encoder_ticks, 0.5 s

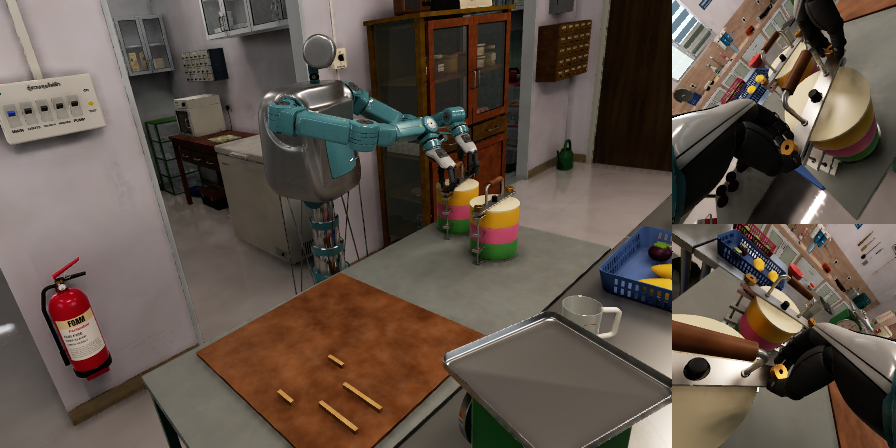R joints 81 1 -92 71 44 -97 109, 546 -16 200, 0 0 -100, 79 -62 0, 24, tips 16 27 125, 24 65 126, 6 66 126. L joints 50 31 -38 87 54 -72 -6, 565 183 200, 0 0 -100, -78 62 1, 24, tips 16 -27 125, 25 -66 126, 7 -66 125. Torso joints 396. Base. Camera 985 -1461 714, -50 78 -38, 86 49 -11
2972,2057,1003,2859,2544,947,3289,24,16,27,125,24,65,126,6,66,126,2616,2405,1612,3038,2665,1233,1975,24,16,-27,125,25,-66,126,7,-66,125,396,0,0,2048

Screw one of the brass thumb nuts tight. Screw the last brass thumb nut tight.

3012,2279,950,3049,2636,1410,2685,28,16,25,125,23,67,126,6,68,126,2590,2261,1589,3103,2156,943,2714,27,16,-26,124,24,-68,126,7,-67,125,397,0,0,2048
